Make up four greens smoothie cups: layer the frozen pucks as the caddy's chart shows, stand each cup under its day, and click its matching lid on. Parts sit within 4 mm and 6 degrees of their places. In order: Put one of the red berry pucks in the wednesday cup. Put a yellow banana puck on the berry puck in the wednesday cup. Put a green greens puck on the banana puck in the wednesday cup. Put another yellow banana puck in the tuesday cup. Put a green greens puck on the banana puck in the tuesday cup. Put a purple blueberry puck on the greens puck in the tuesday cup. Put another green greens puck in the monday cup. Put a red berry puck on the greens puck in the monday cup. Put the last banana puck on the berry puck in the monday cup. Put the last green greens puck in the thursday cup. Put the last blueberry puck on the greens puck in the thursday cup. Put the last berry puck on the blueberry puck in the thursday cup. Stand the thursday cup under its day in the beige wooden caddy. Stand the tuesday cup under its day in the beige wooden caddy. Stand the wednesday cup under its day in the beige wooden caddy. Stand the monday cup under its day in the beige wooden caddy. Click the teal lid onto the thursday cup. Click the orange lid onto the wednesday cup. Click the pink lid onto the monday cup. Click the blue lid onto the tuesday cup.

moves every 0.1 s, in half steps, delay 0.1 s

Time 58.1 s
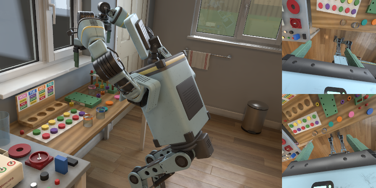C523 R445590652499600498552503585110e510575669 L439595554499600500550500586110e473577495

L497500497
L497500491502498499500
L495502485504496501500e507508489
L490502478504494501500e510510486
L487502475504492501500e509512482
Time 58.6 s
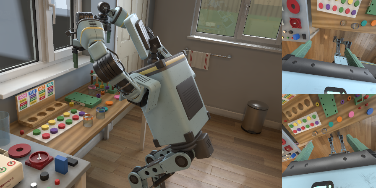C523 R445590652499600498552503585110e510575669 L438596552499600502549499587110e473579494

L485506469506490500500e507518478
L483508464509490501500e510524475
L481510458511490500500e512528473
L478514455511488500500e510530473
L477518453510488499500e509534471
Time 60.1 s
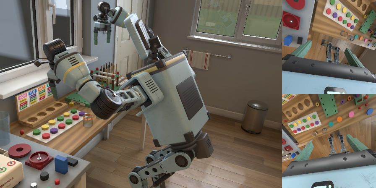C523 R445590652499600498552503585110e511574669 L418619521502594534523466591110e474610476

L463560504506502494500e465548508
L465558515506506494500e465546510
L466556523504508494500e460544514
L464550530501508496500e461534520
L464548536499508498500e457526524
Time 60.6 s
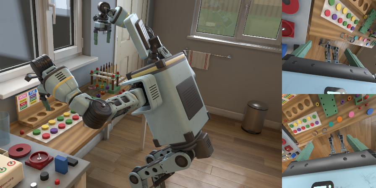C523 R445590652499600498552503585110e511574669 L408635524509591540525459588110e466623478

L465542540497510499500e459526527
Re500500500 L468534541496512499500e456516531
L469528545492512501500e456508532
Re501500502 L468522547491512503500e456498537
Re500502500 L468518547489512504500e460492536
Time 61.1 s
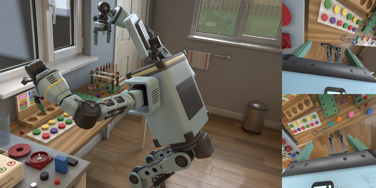C523 R445590652499600498552503585110e511574669 L400644535514593535533463587110e454628485

L472512540487512505500e463490534
Re501500502 L475506538487510507500e468484535
Re501502502 L476500534486510507500e473478531
L478496529486508507500e475476532
L479492524486508509500e478478529
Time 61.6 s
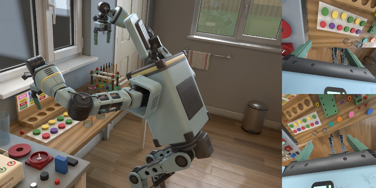C523 R445590652499600498552503585110e510575669 L392646546512597520544476587110e444623496

L479490520486506509500e485474524
L483488517486506509500e488472521
L484486514486506509500e490472520
L485486512488504508500e488476521
L486486507489502506500e493478517
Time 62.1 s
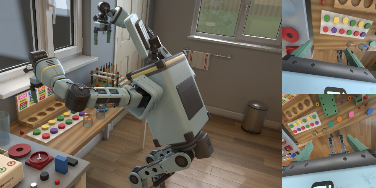C523 R445590652499600498552503585110e510575669 L387643550505600508550491586110e440616502

L489488504489502506500e495480515
L491488503491502505500e496484512
L494490502493502505500e500484506
L496494501495500504500
L496496501497500503500
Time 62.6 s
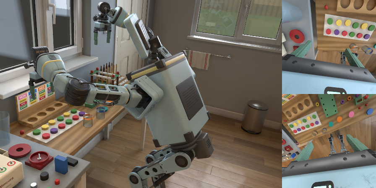C523 R445590652499600498552503585110e510575669 L385640551500600501551499586110e439612505

L498498501
hold
hold
L500502500
L500518500
L500536500
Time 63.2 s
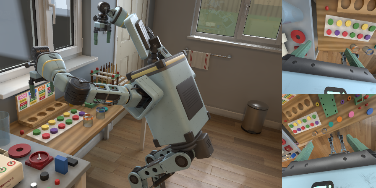C523 R445590652499600498552503585110e510575669 L384641551500600500551500586110e439612505

L499558498
L499576498500500500460
L500592500500500500460
L500598500500500500460
L500600500502500499460
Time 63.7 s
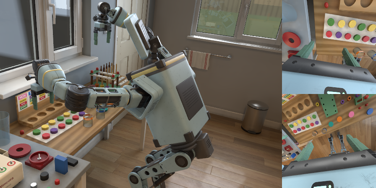C523 R445590652499600498552503585110e510575669 L384660551500600500551500586086e440618502

L500600500e505524490
L502598499e502516495
L502590499e501516496
L502574499e498520501
L500556500
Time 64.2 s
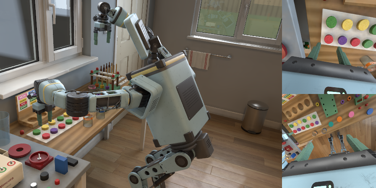C523 R445590652499600498552503585110e510575669 L384687551500600500551500586053e441626500

L500536500
L500522500
L500510500500502500500
L500506500
hold
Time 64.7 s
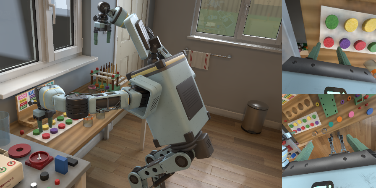C523 R445590652499600498552503585110e510575669 L384692551500600500551500586053e440627500

hold
hold
L500518500
L499536498
L499544498
L500540500
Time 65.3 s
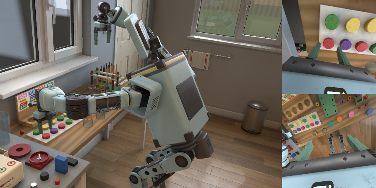C523 R445590652499600498552503585110e510575669 L384696551500600500551500586053e440628500

L500528500
L499516498
hold
hold
L501500502500500500484
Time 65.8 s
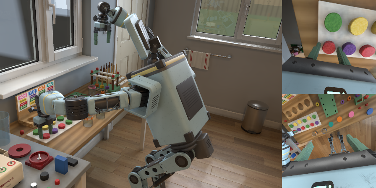C523 R445590652499600498552503585110e510575669 L384703551500600500551500586053e439630501

hold
hold
hold
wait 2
R507508514 L502484499
R517518530500502500500 L505464502
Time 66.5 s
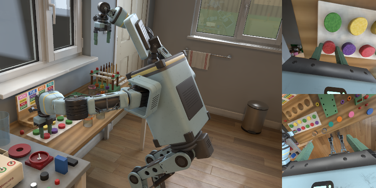C523 R445590652499600498552503585110e510575669 L384703551500600500551500586041e439630501

R531528551 L516444516
R539534563500504500500 L532438529
R545542573 L550450546e503482497
R549546578499504498500 L566464560e501484502
R550548582499504498500 L575474567e494486506
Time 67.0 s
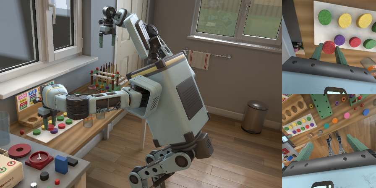C523 R453598665498600498554502584110e520574692 L391690556500600500551500586041e441627499

R550548582502504499500 L576478566
R551546579502504499500e560520574 L576478566
R551546579499504498500e562522567 L576478566
R550546582499504498500e561526563 L577480568
R550548582500504500500e559532560 L577484568
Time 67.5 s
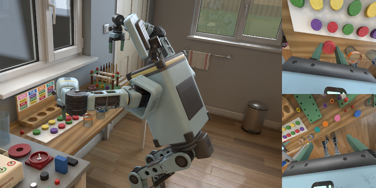C523 R467611687499600499558502582110e537579713 L411684574500600500551500586041e438624503

R550548580502504499500e561534553 L575490567502500499500
R550546582502504499500e559536547 L571496562
R550546582502504499500e560538544 L558498550
R550546580499504498500 L545502537
R550548580499504498500e554554540 L530502525
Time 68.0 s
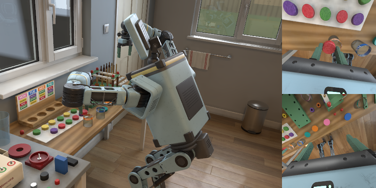C523 R482625711499600499561501579110e556591730 L431682592500600500551500586041e431620517

R550548580502504499500e555556536 L518502515
R552546581502504499500e556546527 L507500508
R551544579502504499500 L503500503
R544542571500504500500
R535534558499504498500
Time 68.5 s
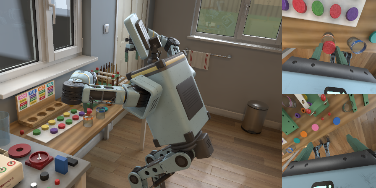C523 R495637733499600500564500577110e571604737 L434682595500600500551500586041e430620519

R525524540
R516514526502502499500
R507506513 L500500500
hold
R500500500
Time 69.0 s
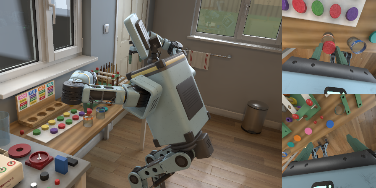C523 R500642741500600500565500576110e574607738 L434682595500600500551500586041e430620519

hold
L500502500
L497512499
L497524497
L496530495
L499528496
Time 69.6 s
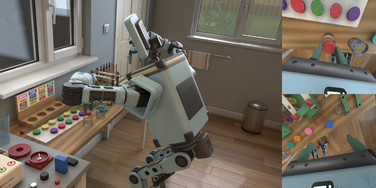C523 R500642741500600500565500576110e575607738 L434686594500600500551500586041e430622519

L499520498
L500510500500500500510
L500504500500500500505
hold
L500500500
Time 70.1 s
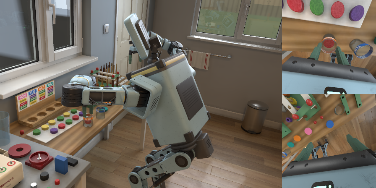C523 R500642741500600500565500576110e575607738 L434689594500600500551500586046e430623519

L500500500500500500461
hold
hold
hold
hold
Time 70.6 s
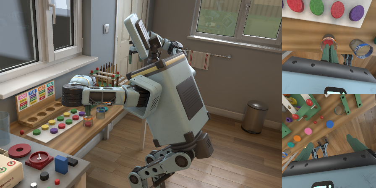C523 R500642741500600500565500576110e574607738 L434689594500600500551500586003e430623519

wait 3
L501522497
L502546495
L502558495
L501554497
L500538500e498512505
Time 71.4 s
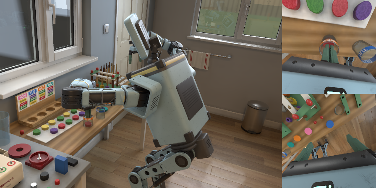C523 R500642741500600500565500576110e574607738 L434698593500600500551500586003e430628519

L501522502e498500505
Le499500503
L499508503
L499508504
L499506504
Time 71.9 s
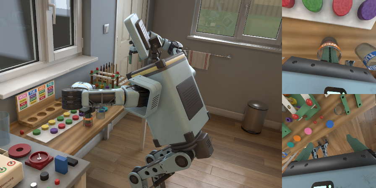C523 R500642741500600500565500576110e574607738 L434702593500600500551500586003e429628520

L499500503
L499486503
L499452503
L500424500
L500438500
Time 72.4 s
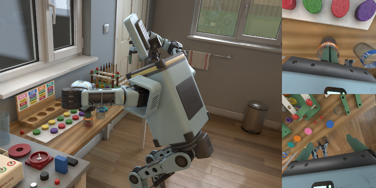C523 R500642741500600500565500576110e575607738 L433697594500600500551500586003e429627520

L500468500
L500490500
hold
L500500500
hold
L497498499
L488488496500498500500
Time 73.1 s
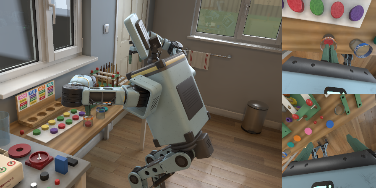C523 R500642741500600500565500576110e575607738 L434689594500600500551500586003e430623519

Re500500500 L473478490500496500500e506486487
L451476481500494500500
L432482475500490500540
L415494471500488500540
L408504467500488500540
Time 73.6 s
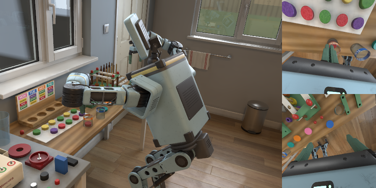C523 R500642741500600500565500576110e575607738 L424684591500600500547500588007e432622515

L405514466498488501531
L405518466499488503500
L406520468501488502500e496502506
L406522468500488500500
L410522468498488501500
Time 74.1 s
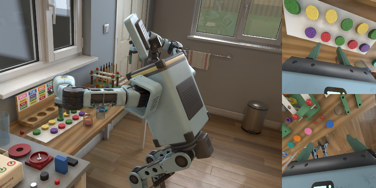C523 R500642741500600500565500576110e575607738 L399687581500600500537500593053e432624514

L417522470499490503500
L430518476501492502500
L447512481501492502500
L466508489
L479504495
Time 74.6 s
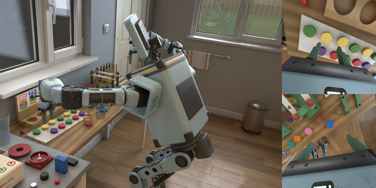C523 R500642741500600500565500576110e574607738 L379692574500600500528500596053e430626519

L489502498500498500500
L495502498
hold
hold
hold
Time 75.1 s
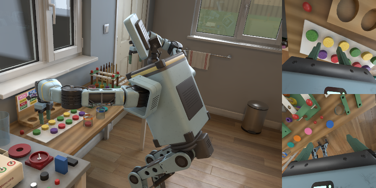C523 R500642741500600500565500576110e574607738 L376693573500600500527500596053e429627520

L497516499
L496534495
L496542495
L497538497
L500526500
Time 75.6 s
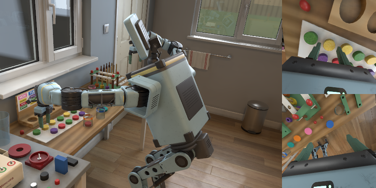C523 R500642741500600500565500576110e574607738 L375699572500600500527500596053e429629520

L500516500
L500506500
hold
L500500500500500500485
hold
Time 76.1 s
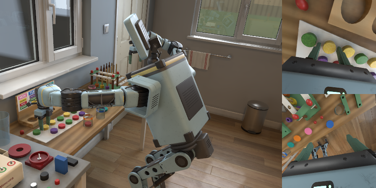C523 R500642741500600500565500576110e574607738 L375702572500600500527500596047e429631521

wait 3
L501500502500500500496
hold
L500500500
hold
L500498500
L502484499
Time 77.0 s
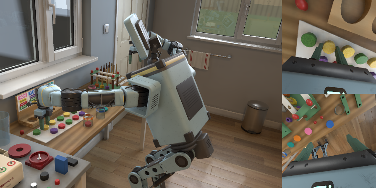C523 R500642741500600500565500576110e574607738 L375702572500600500527500596041e429631521

L505466502
L517448507e506470487
L534440513e509468482
L558448520
L577464526
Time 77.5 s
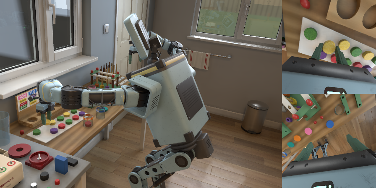C523 R500642741500600500565500576110e575607738 L380691574500600500527500596041e431625517

L587472531
L590474534
L590476534
L590478532
L592482531e503486501
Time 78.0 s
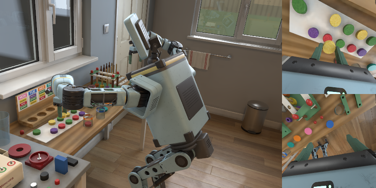C523 R500642741500600500565500576110e575607738 L404684583500600500527500596041e433623513

L592484533e498484507
L588490533e496486512
L581496531
L567500523
L553500519
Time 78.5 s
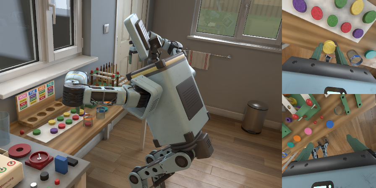C523 R500642741500600500565500576110e574607738 L425681590500600500527500596041e432620515

L534502513
L520502508
L510502503
L504500501
hold
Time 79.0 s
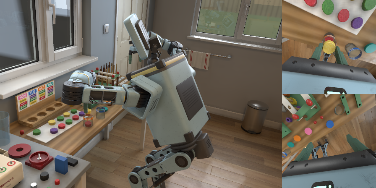C523 R500642741500600500565500576110e574607738 L434682594500600500527500596041e431620518

L501500502
hold
L500500500
hold
hold
L500514500
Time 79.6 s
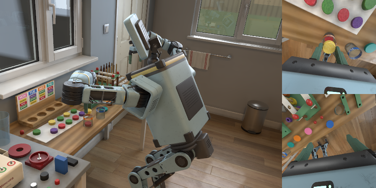C523 R500642741500600500565500576110e574607738 L434682594500600500527500596041e431620518

L500526500
L502532499
L502528499
L500518500
L500510500502500499510
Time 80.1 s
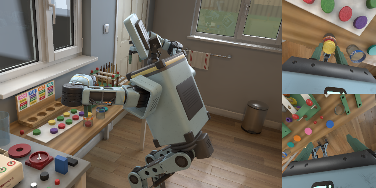C523 R500642741500600500565500576110e574607738 L434688594500600499527501596041e430622518

L500504500503500501505
hold
hold
hold
L500500500499500498461
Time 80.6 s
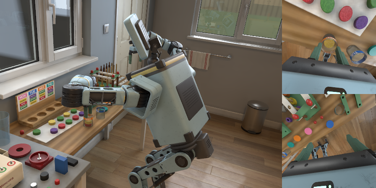C523 R500642741500600500565500576110e574607738 L434689594500600501527500596046e431623518

hold
hold
hold
hold
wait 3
L501526502
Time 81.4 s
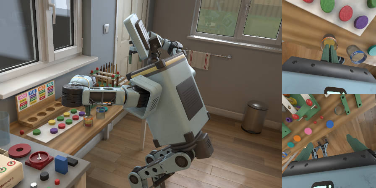C523 R500642741500600500565500576110e574607738 L434689594500600500527500596004e430623518

L503548501
L504548501e496514508
L502530499
L498514501501500502500
hold
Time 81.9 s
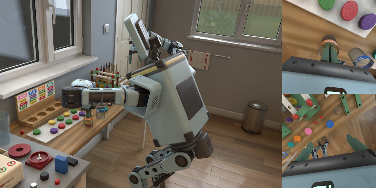C523 R500642741500600500565500576110e575607738 L434697594500600500527500596004e430626519

hold
L497506499
L497500499
L497488499
L497466499
L500450500
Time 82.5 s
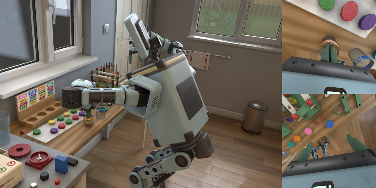C523 R500642741500600500565500576110e575607738 L434696594500600500527500596004e430626519

L500460500
L500480500
hold
hold
L500500500
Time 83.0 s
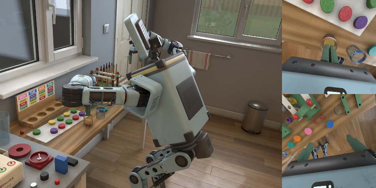C523 R500642741500600500565500576110e575607738 L434689594500600500527500596004e430623518

hold
L497498499
L489488493
L474478488500498500500
L453476476500494500500
L434482464498492501540
L418494455498490501540e517500469
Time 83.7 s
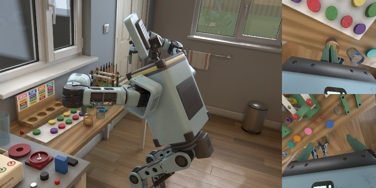C523 R500642741500600500565500576110e575607738 L425684589500600500523500597005e433622513

L409504452500490500540e514500474
L408510450500490500536
L408514450498490501500
L408518450498490501500
L407518452501490502500
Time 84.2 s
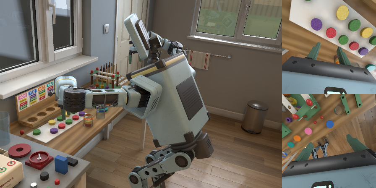C523 R500642741500600500565500576110e574607738 L403686577500600500515500599055e435624509

L409518452501490502500
L409518452498490501500
L412516455498490501500e488504521
L419516457501490502500e487500524
L432512465501492502500
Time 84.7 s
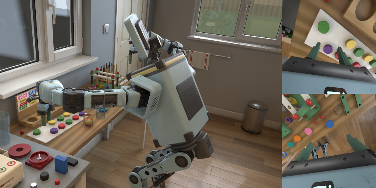C523 R500642741500600500565500576110e574607738 L377691563500600500505500600055e433626512

L448510474500494500500
L467508484498496501500
L480504490
L490502495
hold
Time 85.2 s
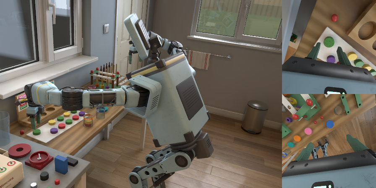C523 R500642741500600500565500576110e575607738 L368693558500600500502500600055e431627516

L497500499
hold
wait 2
L502516499
L503534501
L503542501
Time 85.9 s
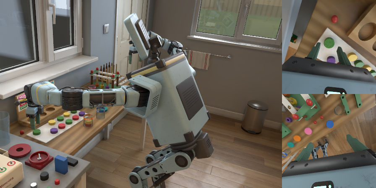C523 R500642741500600500565500576110e575607738 L368695558500600499502501600055e431628517

L501538502
L500526500
L500514500
L500504500
hold
